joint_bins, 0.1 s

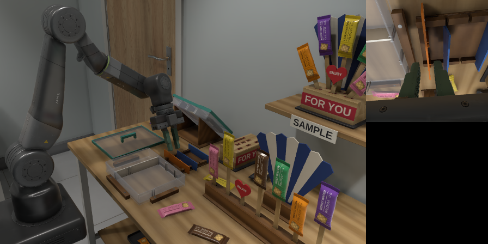R joints -2 29 97 -29 59 108, 509 -134 75, 1 -42 -91, 100 1 0, 20. Torso joints 300. Base. Camera -69 -975 628, 54 74 -41, 81 -59 1

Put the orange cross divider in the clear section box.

129 131 130 125 123 130 46 128 128 128 128
